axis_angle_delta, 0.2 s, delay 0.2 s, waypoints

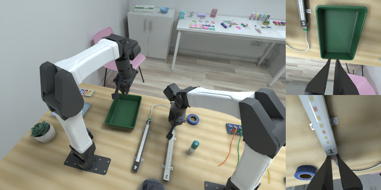R 321 -61 19, 29 -1 -96, 7 100 2, 15. L 341 196 175, 17 -2 -98, 13 99 0, 13. Camera -82 17 646, 67 15 -73, 21 -98 0

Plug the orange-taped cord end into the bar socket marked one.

right position: -0.4 0.0 0.0; rotation: -0.63 -0.23 0.74 0.6; gripper: 0.5
left position: 0.0 0.0 0.0; rotation: 0.52 0.19 0.83 0.4
